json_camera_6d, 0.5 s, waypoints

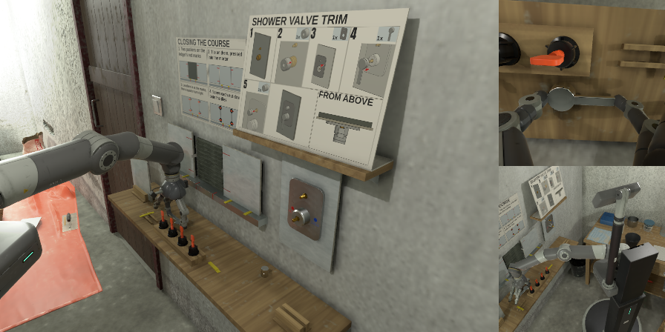R -305 214 1410, 0 93 37, -65 -28 71, 103, tips 0 -65 176, 30 123 158, 0 60 178, -30 124 157. Base. Camera 749, 0 -93 -37
{"arm": {"position": [-0.305, 0.214, 1.410], "rotation": [-0.762, 0.242, -0.600, -0.647, -0.280, 0.709], "gripper": 0.103, "thumb": [0.000, -0.065, 0.176], "index": [0.030, 0.123, 0.158], "middle": [0.000, 0.060, 0.178], "ring": [-0.030, 0.124, 0.157]}, "base": [0.000, 0.000, 0.000]}

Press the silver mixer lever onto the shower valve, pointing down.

{"arm": {"position": [-0.312, 0.191, 1.395], "rotation": [-0.759, 0.330, -0.562, -0.647, -0.280, 0.709], "gripper": 0.085, "thumb": [0.000, -0.037, 0.174], "index": [0.030, 0.107, 0.169], "middle": [0.000, 0.020, 0.172], "ring": [-0.030, 0.109, 0.169]}, "base": [0.000, 0.000, 0.000]}
